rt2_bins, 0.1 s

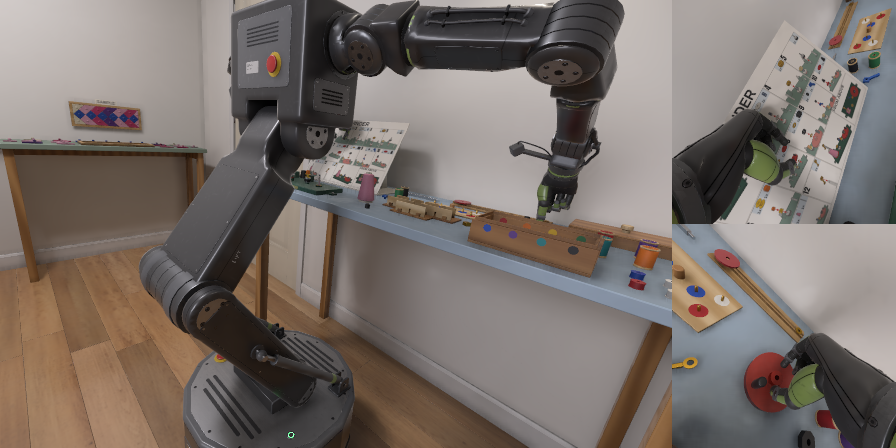R 445 -505 839, 0 0 -100, 99 17 0, 19, tips 15 23 125, 16 70 125, 6 44 74, -10 40 66, -21 39 60. L 484 261 995, 1 0 -100, -77 64 0, 13, tips 15 -27 124, 15 -67 125, 6 -44 74, -10 -41 66, -21 -40 60. Base. Camera -481 -636 1005, 71 64 -28, 69 -72 9

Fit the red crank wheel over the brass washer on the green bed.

0 128 128 127 128 128 128 206 128 128 128 128 128 128 128 128 128 128 128 128 128 128 128 128 128 128 128 128 128 222 128 128 128 128 128 128 128 128 128 128 128 128 128 128 128 128 128 128
